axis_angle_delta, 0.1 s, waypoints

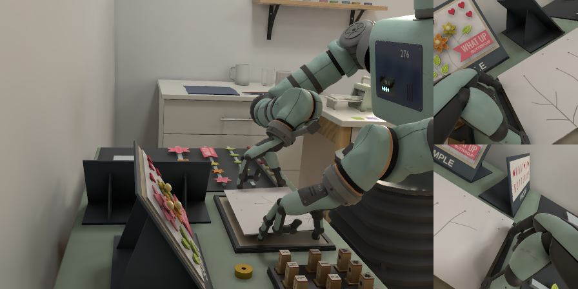R 418 61 822, 0 34 -94, 100 0 0, 52, tips 15 -7 102, 13 79 106, 5 37 62. L 417 266 823, 0 -34 -94, -100 0 0, 54, tips 14 5 103, 13 -86 104, 5 -37 62. Base. Camera 658 920 1152, -17 -95 -26, -99 16 5

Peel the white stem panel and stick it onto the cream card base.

right position: 0.0 0.1 -0.1; rotation: 0.30 -0.53 0.79 1.0; gripper: 5.2; thumb: 0.2 0.1 0.0; index: 0.1 0.2 -0.1; middle: 0.0 0.0 0.0
left position: -0.1 -0.1 -0.1; rotation: 0.30 0.12 0.95 0.6; gripper: 5.0; thumb: 0.2 0.0 0.0; index: 0.1 0.8 0.2; middle: 0.0 0.1 0.1
base: 0.0 0.1 0.0
